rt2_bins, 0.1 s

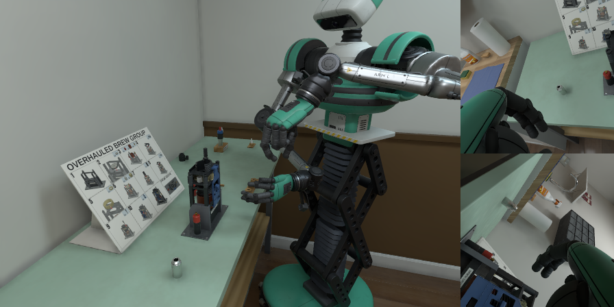R 441 49 135, 71 -70 -2, 70 71 2, 65, tips 15 7 124, 24 87 125, 6 87 125, -10 41 66, -22 40 59. L 457 216 313, -1 -1 -100, -98 17 1, 20, tips 15 -30 124, 24 -64 125, 6 -64 126, -10 -41 66, -22 -39 60. Base. Camera 854 727 551, -43 -83 -35, -89 46 -2

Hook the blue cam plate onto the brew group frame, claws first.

0 128 128 128 128 128 128 83 128 128 128 128 128 128 128 128 128 128 128 128 128 128 128 128 128 128 128 128 128 202 128 128 128 128 128 128 128 128 128 128 128 128 128 128 128 128 128 128
